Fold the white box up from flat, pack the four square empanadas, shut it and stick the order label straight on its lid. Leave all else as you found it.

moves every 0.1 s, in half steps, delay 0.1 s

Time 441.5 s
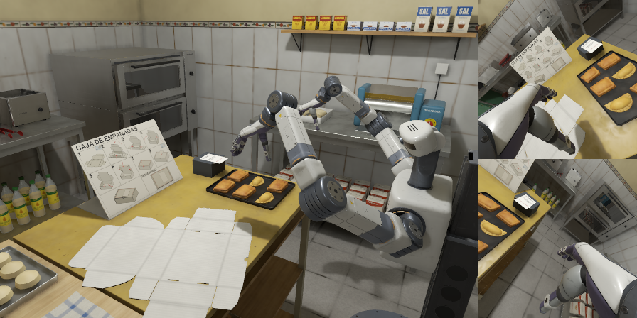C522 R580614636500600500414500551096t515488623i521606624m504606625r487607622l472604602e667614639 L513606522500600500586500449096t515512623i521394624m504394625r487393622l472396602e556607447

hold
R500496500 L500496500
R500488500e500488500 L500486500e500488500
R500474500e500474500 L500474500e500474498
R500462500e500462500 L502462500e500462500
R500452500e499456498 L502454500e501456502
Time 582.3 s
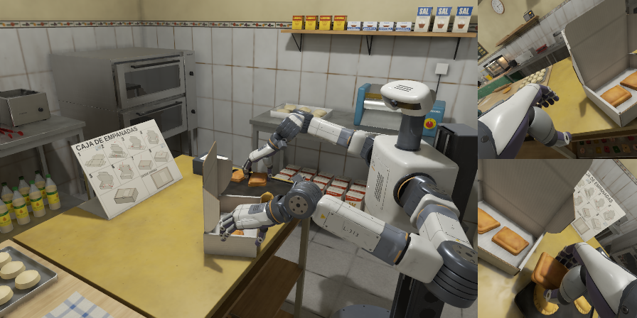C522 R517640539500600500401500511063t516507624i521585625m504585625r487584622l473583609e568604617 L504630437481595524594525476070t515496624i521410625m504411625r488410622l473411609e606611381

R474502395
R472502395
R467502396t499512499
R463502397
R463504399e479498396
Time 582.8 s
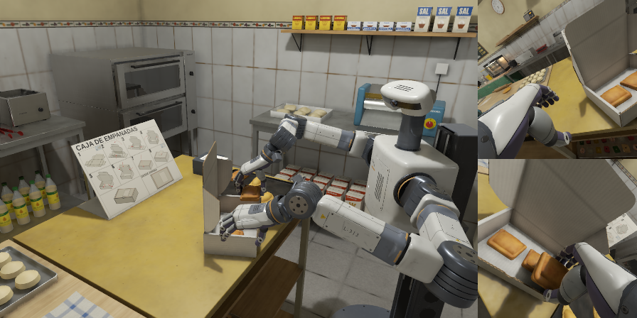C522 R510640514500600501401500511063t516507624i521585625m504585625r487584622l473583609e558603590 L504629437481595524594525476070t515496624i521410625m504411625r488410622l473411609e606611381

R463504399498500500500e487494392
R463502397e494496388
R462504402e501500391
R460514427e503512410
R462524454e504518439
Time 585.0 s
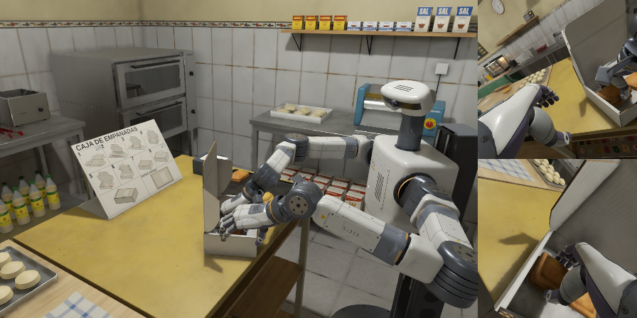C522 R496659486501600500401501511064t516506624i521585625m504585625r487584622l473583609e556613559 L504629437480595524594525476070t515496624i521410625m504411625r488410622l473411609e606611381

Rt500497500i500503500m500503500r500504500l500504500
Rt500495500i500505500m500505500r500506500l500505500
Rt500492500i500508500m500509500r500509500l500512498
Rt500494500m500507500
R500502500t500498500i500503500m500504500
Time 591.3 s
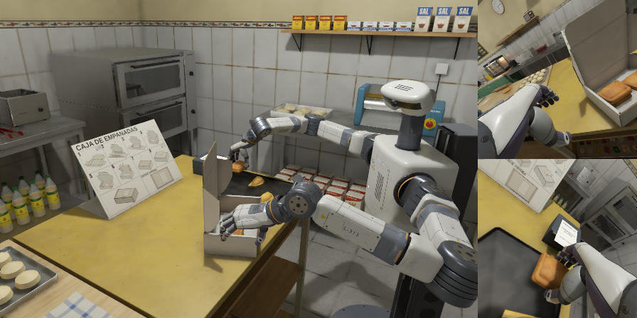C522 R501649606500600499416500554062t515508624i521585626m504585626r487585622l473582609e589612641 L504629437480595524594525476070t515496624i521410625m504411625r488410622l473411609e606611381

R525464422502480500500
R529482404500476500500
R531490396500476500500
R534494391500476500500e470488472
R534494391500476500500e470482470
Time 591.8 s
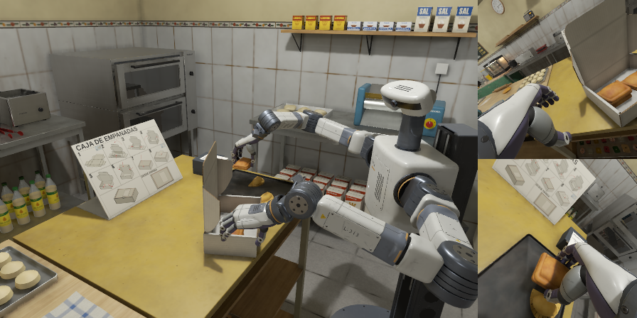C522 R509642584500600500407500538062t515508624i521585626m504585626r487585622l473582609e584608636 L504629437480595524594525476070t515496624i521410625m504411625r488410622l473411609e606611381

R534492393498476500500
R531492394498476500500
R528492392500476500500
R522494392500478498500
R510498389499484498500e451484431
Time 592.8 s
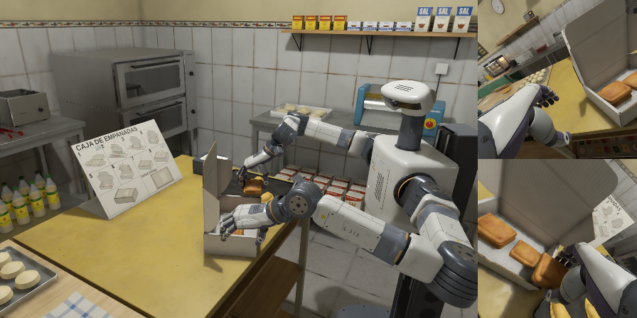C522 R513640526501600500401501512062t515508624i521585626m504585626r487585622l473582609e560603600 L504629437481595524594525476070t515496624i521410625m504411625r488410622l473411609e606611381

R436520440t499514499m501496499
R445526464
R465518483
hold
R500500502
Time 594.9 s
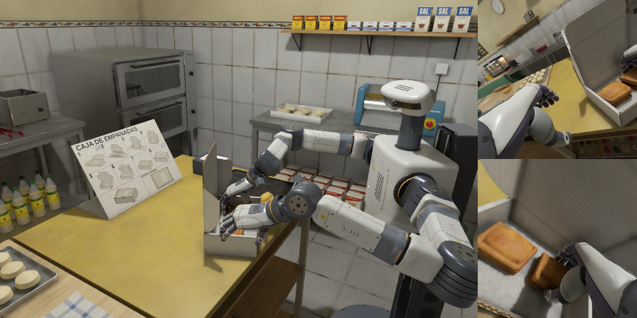C522 R499659514500600500401500512064t515507625i521586626m504586625r487586622l473582609e556612589 L504629437480595524594525476070t515496624i521410625m504411625r488410622l473411609e606611381

Rt500495500i500505500m500505500r500506500l500505500
Rt500493500i500508500m500508500r500508500l500511498
Ri500506500m500506500
Rt500497500
Rl500503499
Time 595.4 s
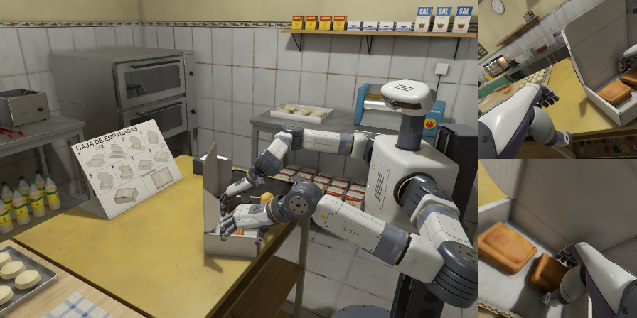C522 R499659514500600500401500512080t515499625i521594626m504594625r487594622l473595607e556612589 L504629437480595524594525476070t515496624i521410625m504411625r488410622l473411609e606611381

Rt500501500
R502494500
R502468500
R505440503
R516426518497496503500
R530430538495494505500e519466558
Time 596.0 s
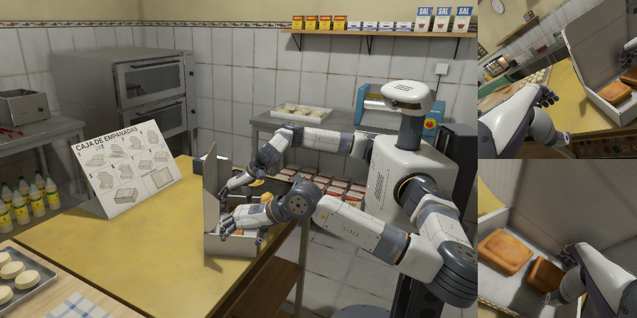C522 R501649515499600499401499510079t515500625i521594626m504594625r487594622l473595607e557608591 L504630437480595524594525476070t515496624i521410625m504411625r488410622l473411609e606611381

R542440564492492508500e530476589
R552450582489490512500e543490613
R557456590487488513500e555500622
R559456590487488513500e566502619
R557458588487488513500
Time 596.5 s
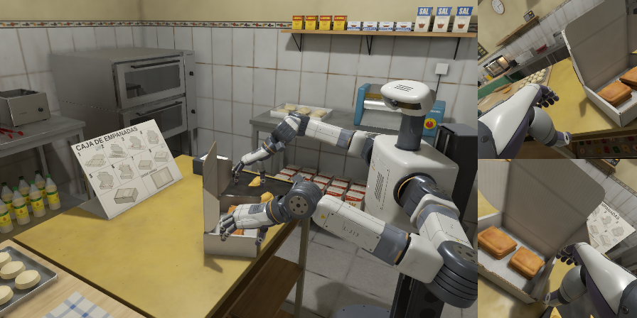C522 R514635535489599488401489502079t515500625i521594626m504594625r487594622l473595607e569605619 L504629437480595524594525476070t515496624i521410625m504411625r488410622l473411609e606611381

R552462582489488512500
R535478553492492506500
R512492519
hold
hold
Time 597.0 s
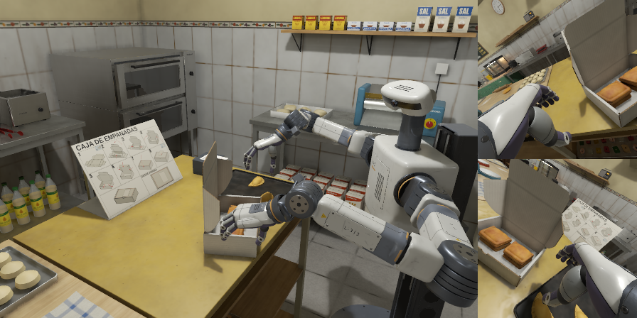C522 R521629547484597482402483497079t515500625i521594626m504594625r487594622l473595607e580607633 L504629437480595524594525476070t515496624i521410625m504411625r488410622l473411609e606611381

hold
R501500502
R501500502
R501500502
hold
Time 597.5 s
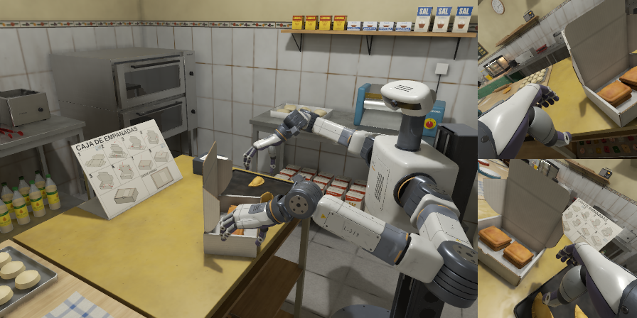C522 R521629547484597482401483497079t515500625i521594626m504594625r487594622l473595607e581607633 L504629437480595524594525476070t515496624i521410625m504411625r488410622l473411609e606611381

hold
hold
R500500502 L497500503 B500500501
R500500508500502500500 L494500509500502500500 B500500503
R503500515 L492500517500504500500 B500500507
R505500522500504500500 L488500524500504500500 B500500511
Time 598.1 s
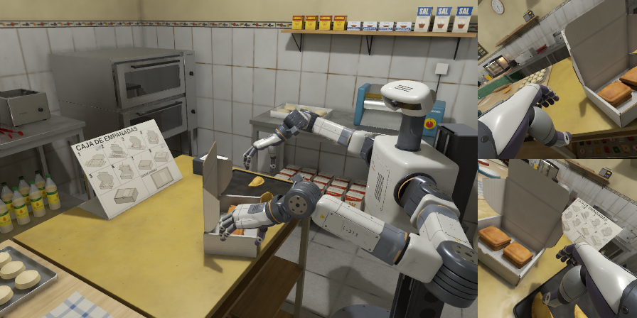C522 R521629547484597482401483497079t515500625i521594626m504594625r487594622l473595607e581607634 L503629437481595524594525476070t515496624i521410625m504411625r488410622l473411609e606611381

R506500526500506500500 L484500533500506500500 B500500515
R507500532500508500500 L481500537500508500500 B499500517
R508500537500508500500 L478500542500508500500 B499501519
R511500540500508500500 L477500546500508500500e463488518 B500501521
R511500540500508500500 L474500547500508500500e465482518 B499500522
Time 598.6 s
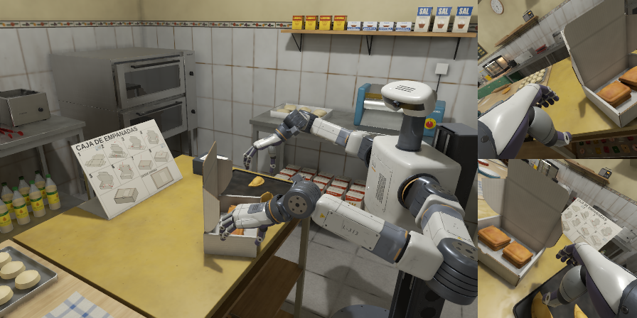C522 R521629547484597482402483497079t515500625i521594626m504594625r487594622l473595607e579608634 L503630437481595524594525476070t515496624i521410625m504411625r488410622l473411609e606609381

R508500543500510500500 L474500547500508500500e462486520 B499500522
R508500543500510500500 L478498548500508500500 B500501521
R510500537500508500500 L478500542500508500500 B500500520
R507502532500506498500 L477502538500508500500 B499500519
R507500530500506498500e523494518 L483500535500506502500 B500500516
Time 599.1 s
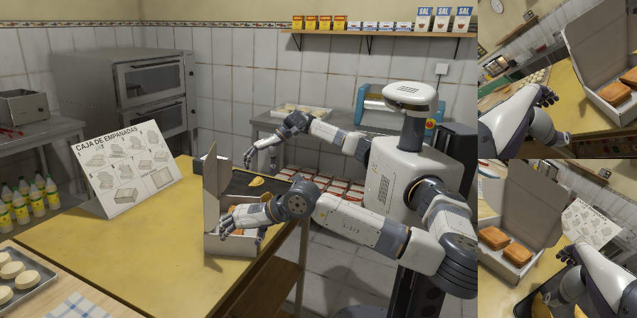C522 R521629547484597481401483497079t515500625i521594626m504594625r487594622l473595607e577610634 L503630437481595524594525476070t515496624i521410625m504411625r488410622l473411609e607607383

R507500524500506500500 L487498528500506502500 B500500513
R505500515 L491500520 B500500509
R502502511500502500500 L493502511 B500501506
L497500505
hold
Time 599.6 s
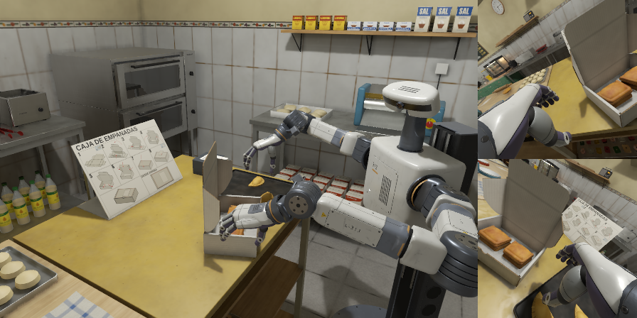C522 R521630547484597481401483497079t515500625i521594626m504594625r487594622l473595607e576609634 L504630437480595524594525476070t515496624i521410625m504411625r488410622l473411609e608606383

hold
hold
hold
Ri500499500m500498500r500499500l500498501 L494472535497496503500t500497500i500504500m500502500r500502500l500501500
Rt500510500i500489500m500488500r500489500l500489502 L489442573494492507500t500487500i500514500m500512500r500512500l499513500
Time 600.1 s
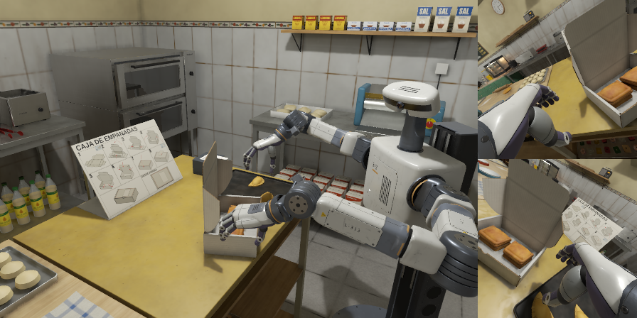C522 R521629546484597482401483497078t515500625i521593626m504593625r487594622l473594607e576609634 L503626442478595522594527478067t515494624i521412625m504411625r488411622l473412609e606605384

L487426596494492509500
Rt500510500i500489500m500488500r500489499 L488428594494490509500t500488500i500513500m500512500r500512500l500512500e457446543
Rt500508500i500496500m500495500l499496500 L487430589494490509500t500490500i500512500m500512500r500512500l500505500e457442549
Rt500502500i500496500m500497500r500496500 L485428587491490510500t500491500i500504500m500510500r500505500l500506500e456442557
Rt500502500l500498500 L487430589491492510500t500493500i500504500m500505500r500505500e456446564
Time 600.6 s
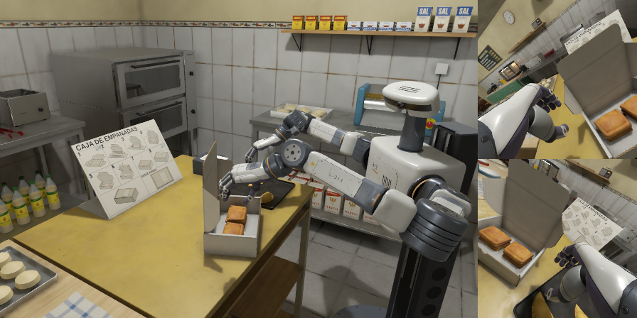C522 R521629547484597482401483497053t515513625i521581626m504580626r487581621l472582609e576609634 L499608463470594514593532483033t515478624i521430625m504430626r488429622l472427609e594591396

Ri500499500 L486430591494492509500t500497500i500502500m500503500r500503500e459444570
Rt501509499i499495499m500497499 L486432591494490509500i500501500e463444576
Rt500503500i500498500m500499500 L485432589494490509500t500491498i500506499m500505499e466446582
Rt500500499i500501500m499500500 L476442583494492509500t500496499i500502500m500502499e465456584
Rt500497500i500502500 L465458576494494507500t500489497i500505499m500503499e465468584
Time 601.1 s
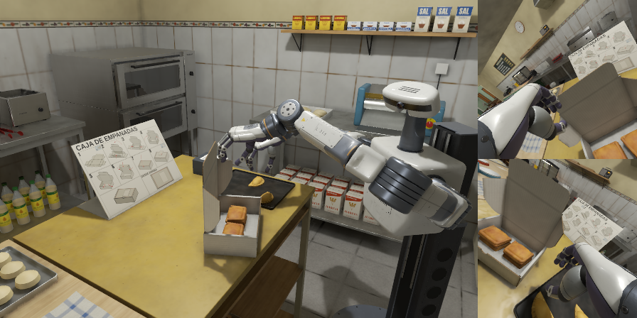C522 R521629547484597482401483497048t515516624i521578626m504579625r487580622l473582609e576609634 L493589489461592505591539489020t516469623i521434625m504435625r488432622l472430609e584577417

Rm500501500 L452478565498496501500t500504501i500498501m500498501e464486582
Rt500499500 L442494554m500498501e463500579
L435506548500500498500e464508580
L436508544499500498500
L460506530
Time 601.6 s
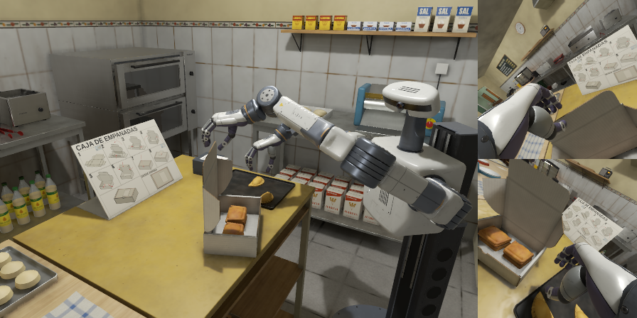C522 R521630547484597482401483497050t515514624i521579625m504579625r487580622l473582609e576609634 L479588502463593504592537490025t515473624i521433626m504433626r488432622l472430609e575577439

L485502511500500500500
hold
hold
hold
hold
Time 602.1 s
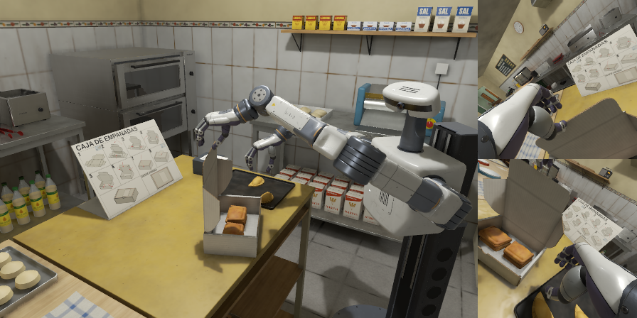C522 R521629547484597482401483497050t515514624i521579625m504579625r487580622l473582609e576609634 L477588503463593504592537490025t515473624i521433626m504433626r488432622l472430609e574577441

L501500504
L503496505
hold
hold
hold
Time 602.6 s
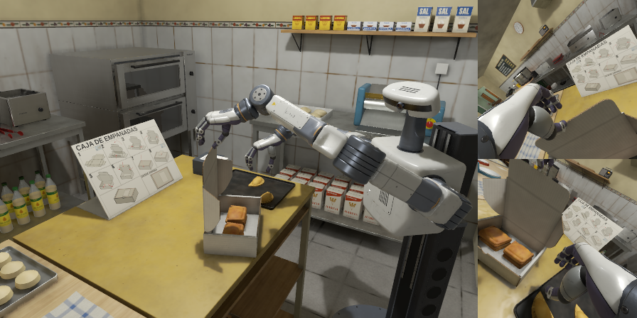C522 R521629547484597481401483497050t515514624i521579625m504579625r487580622l473582609e576609634 L478588504463593504592537490025t515473624i521433626m504433626r488432622l472430609e574577442

L502530500t500495500i500506500m500506500r500505500l500505500
L506556501
L504560499i500506500m500506500r500506500l500505500
L502542499t500496500i500506500m500506500r500506500l500505500
L502522500t500496500i500506500m500506500r500506500l500505500
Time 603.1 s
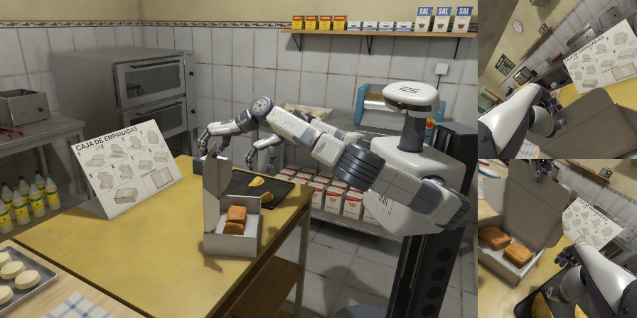C522 R521630547484597481401483497050t515514624i521579625m504579625r487580622l473582609e576609634 L478599504463593504592537490013t516468624i521439626m504440626r488438622l472436609e573581438

Li500506500m500506500r500506500l501505500
R500500500 Lt499496500i500507499m500506499r500506500l501505500
L500500500501500502500t499496500i500506499m500506499r500506500l500505500
L498502500502500511500t500496500m500504500r500505500l500505500e505496487
L494506499503500523500t500497499i500501500m501500500r500507500l500507500
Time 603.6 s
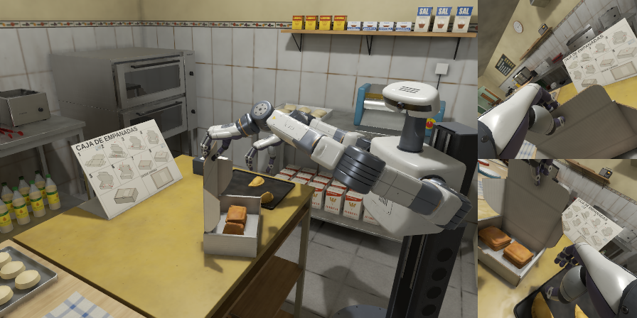C522 R521629547484597481401483497050t515514624i521579625m504579625r487580622l473582609e576609634 L478599504458591505590542490002t515465625i521448625m504448626r487447622l472443610e573581436

L492512500503498532500t501491497i500502499m501500499r500502499l501501500
L490520500504498536500t501485495i500505498m501502498r500503499l501502499
L486528499505500538500t502483494i500506497r501503498l502504499
L485536501505500538500t501485495l501504499
L484546500505500538500t501486495
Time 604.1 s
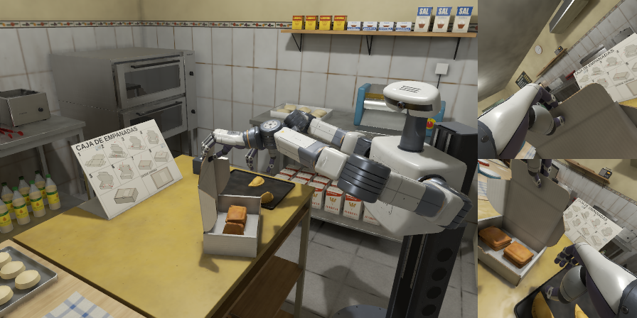C522 R522629547484597481402483497050t515514624i521579625m504579625r487580622l473582609e576609634 L476601504430571507570571491000t515462624i521448625m505448625r487447623l472441610e573586429

L484554500505500538500t501488496m500503499l502505498e480564487
L482558500506498536500t501489496l500504499e479568495
L483558502506498534500e480572497
L485554501507500532500i499509497m500505497l499500500e481572502
L487550501504500528500i499508497l500501500
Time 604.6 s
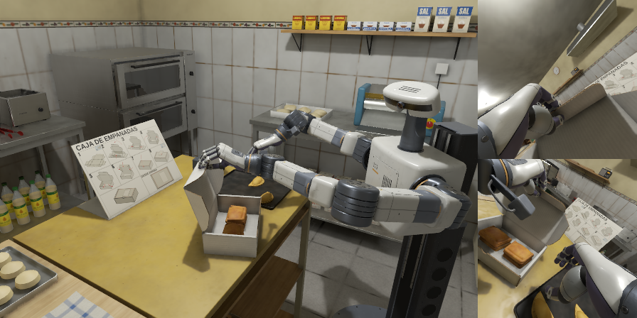C522 R521629547484597481401483497050t515514624i521579625m504579625r487580622l473582609e576609634 L472610505412546509546589495000t515460623i522447625m505447625r487447623l472445609e568602427

L489540502504500517500
L494526501502500509500
L496516501501500504500
hold
hold
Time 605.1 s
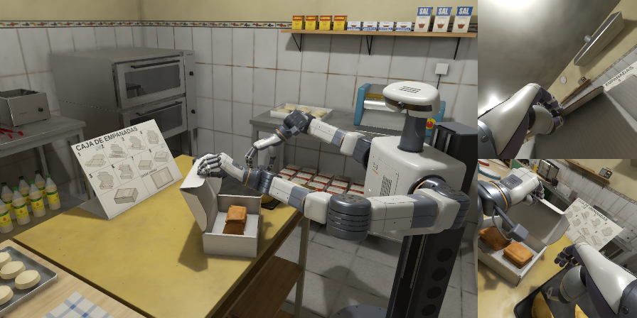C522 R521629547484597481401483497050t515514624i521579625m504579625r487580622l473582609e576609634 L471614505407537510536593496000t515461623i521448625m504447625r487448622l472446609e567609427

hold
R482498506494494499500 L502496499499500487500t500494498i499504499m500502499r500501499
R467494511487488495500 L511482498498500475500t501500500i500501500m500501500r500501500
R461492515485484494500 L515472497497500470500t500502500i500498500m500498500r500498500l500498500
R463492516484484496500 L517472498497500470500t500504500i501495500m500496500r500496500l500495500e515442495
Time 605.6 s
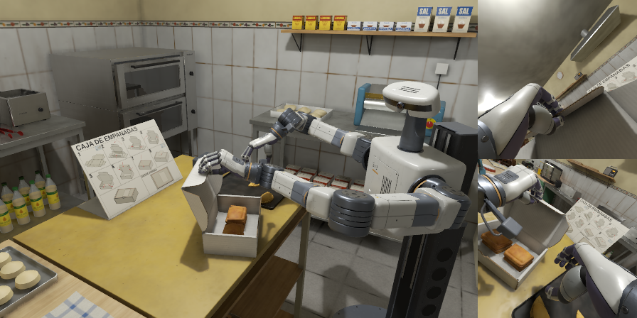C522 R516628548488596474401486491050t515514624i521579625m504579625r487580622l473582609e579611636 L474610504413549510549587494001t515463624i521447625m504446625r487447622l472446609e569602426

R461492515484486496500 L517470498496500472500t500510500i500486500m500490500r499484500l500485500e517440498
R461490515484486496500 L519470498496500472500t500522501i500476500m500479500r501474499l499479500e516446500
R462490514484484496500 L528464496498500475500t500518500i499481500m500482500r501480499l500481500e519448496
R464492514484484496500 L538460497499500479500t500511500m500487500r501489499e524448493
R464490514484486496500 L547454495498500481500l501495500
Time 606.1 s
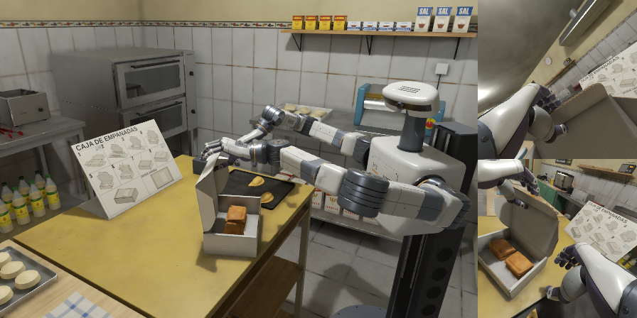C522 R506626552497591459403487479050t515514624i521579625m504579625r487580622l473582609e580614638 L481603504427568508567574493043t515483624i521424625m504425625r488423621l472422609e574588425

R464490514484486496500 L552456490498500483500l500498500
R462490514484486496500 L552468471502500482500
R462492514484486496500 L549486448508502477500
R465492510484486496500 L545506422513502472500e548498427
R463492510484484496500 L543520405516504469500e555508416
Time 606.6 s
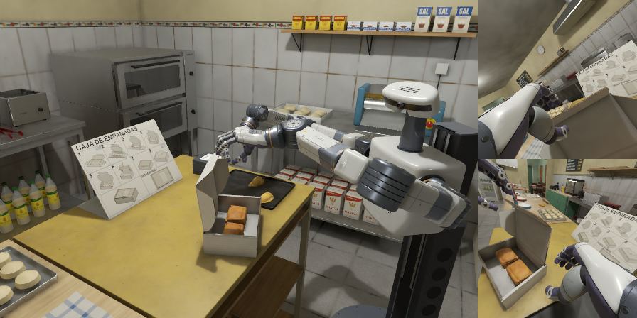C522 R497623555507584447406487468050t515514624i521579625m504579625r487580622l473582609e577617636 L495597494441580512580560495045t515484624i521423625m504424625r488423621l472420609e584582413

R463492510484484496500 L543528399516504467500e560520413
R465494508484486496500 L538528402518504467500e558528421
R466496504487488495500 L522534407518504469500e551536434
R467498498488490491500 L503540410519506472500e537542449
R467502490491494486500 L475552416521506474500e519546465
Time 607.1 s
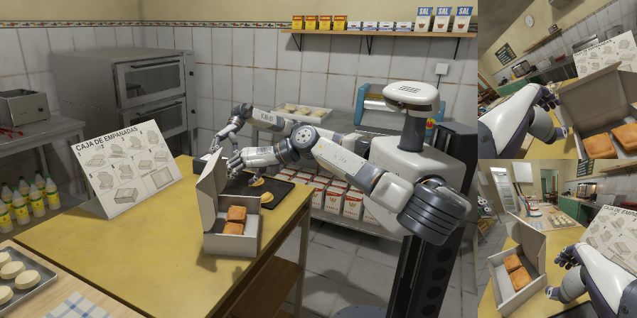C522 R487621556520575437410488457050t515514624i521579625m504579625r487580622l473582609e570619629 L503607466469590531594533499045t515484624i521423625m504424625r488423621l472420609e597590394

R467504484496498483500 L451558420523508475500
R469506476498500481500 L441562426522508476500
R469510474499500479500 L437560436522508478500
R472510471498500481500 L434546482516504485500
R475508474498500483500 L436530526508502492500
